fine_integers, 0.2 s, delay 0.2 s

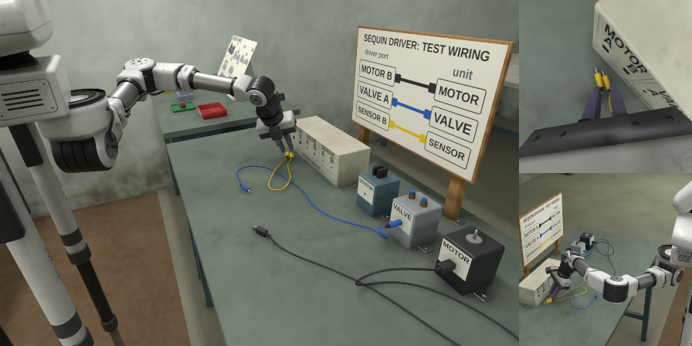R 777 106 45, 42 15 -90, 77 -59 26, 17. Base. Camera 312 -751 484, 35 81 -48, 90 -42 -6
77712,10572,4539,26557,13917,6966,1687,0,0,0

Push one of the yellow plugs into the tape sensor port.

76301,7342,3730,29346,11641,6369,1687,24,-14,3
